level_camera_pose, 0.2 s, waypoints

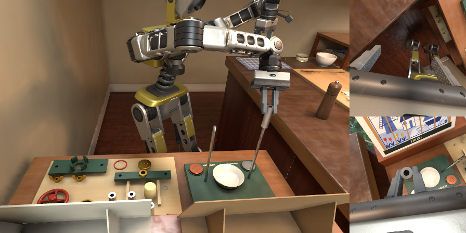R 316 370 644, -5 74 -67, -100 0 8, 20. L 405 292 1079, 0 100 0, -69 0 -72, 110. Base. Camera 703, 3 54 84, 100 -5 0
R579592411495574433400500508020 L601573520500600500431500428110 B500500500

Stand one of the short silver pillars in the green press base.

R579596411495574433400500508015
